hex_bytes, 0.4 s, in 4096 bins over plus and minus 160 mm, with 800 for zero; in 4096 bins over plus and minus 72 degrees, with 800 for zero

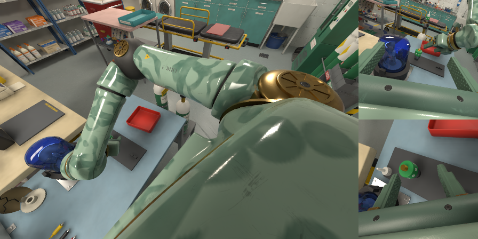R -293 460 224, -26 70 67, 96 26 10, 65. L -464 334 -40, 25 7 97, 97 -4 -25, 110. Base. Camera 572, 0 82 58, 100 0 0

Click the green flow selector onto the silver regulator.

62773089881585D5FC694800800800800800800000800800800
